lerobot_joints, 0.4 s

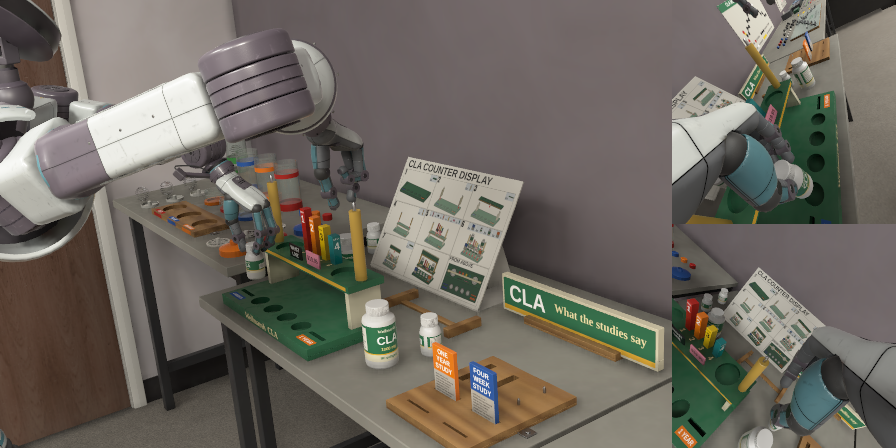R joints 148 60 -121 127 71 -57 59, 637 -194 333, 1 0 -100, 97 26 1, 15, tips 22 34 153, 23 83 155, 9 54 93. L joints 115 63 -106 124 81 -41 4, 585 151 168, 0 1 -100, -51 86 1, 23, tips 22 -35 153, 34 -76 154, 9 -80 154. Torso joints 481. Base. Camera -136 -1506 744, 47 83 -29, 85 -52 -10
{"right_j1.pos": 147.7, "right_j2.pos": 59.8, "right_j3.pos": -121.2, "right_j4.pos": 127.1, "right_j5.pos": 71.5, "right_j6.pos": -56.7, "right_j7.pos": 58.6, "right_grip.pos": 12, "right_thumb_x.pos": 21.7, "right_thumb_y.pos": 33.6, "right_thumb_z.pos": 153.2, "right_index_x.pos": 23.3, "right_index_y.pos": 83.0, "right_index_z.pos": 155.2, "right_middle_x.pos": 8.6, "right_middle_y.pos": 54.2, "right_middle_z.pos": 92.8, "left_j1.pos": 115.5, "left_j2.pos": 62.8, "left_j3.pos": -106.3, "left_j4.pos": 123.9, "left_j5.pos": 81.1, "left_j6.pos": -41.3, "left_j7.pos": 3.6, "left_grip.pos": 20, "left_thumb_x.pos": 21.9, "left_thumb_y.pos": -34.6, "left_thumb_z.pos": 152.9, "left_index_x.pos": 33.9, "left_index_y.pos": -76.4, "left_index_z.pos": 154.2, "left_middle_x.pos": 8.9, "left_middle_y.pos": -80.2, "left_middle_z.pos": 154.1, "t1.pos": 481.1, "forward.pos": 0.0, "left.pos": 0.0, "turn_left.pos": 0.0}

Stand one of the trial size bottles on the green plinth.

{"right_j1.pos": 147.7, "right_j2.pos": 59.9, "right_j3.pos": -121.2, "right_j4.pos": 127.2, "right_j5.pos": 71.5, "right_j6.pos": -56.7, "right_j7.pos": 58.6, "right_grip.pos": 12, "right_thumb_x.pos": 21.6, "right_thumb_y.pos": 33.7, "right_thumb_z.pos": 153.2, "right_index_x.pos": 23.3, "right_index_y.pos": 82.8, "right_index_z.pos": 155.2, "right_middle_x.pos": 8.8, "right_middle_y.pos": 54.1, "right_middle_z.pos": 92.6, "left_j1.pos": 111.1, "left_j2.pos": 61.8, "left_j3.pos": -108.2, "left_j4.pos": 122.3, "left_j5.pos": 75.3, "left_j6.pos": -37.2, "left_j7.pos": 5.0, "left_grip.pos": 7, "left_thumb_x.pos": 22.8, "left_thumb_y.pos": -48.6, "left_thumb_z.pos": 149.6, "left_index_x.pos": 32.1, "left_index_y.pos": -70.3, "left_index_z.pos": 152.0, "left_middle_x.pos": 8.4, "left_middle_y.pos": -72.3, "left_middle_z.pos": 151.2, "t1.pos": 481.1, "forward.pos": 0.0, "left.pos": 0.0, "turn_left.pos": 0.0}
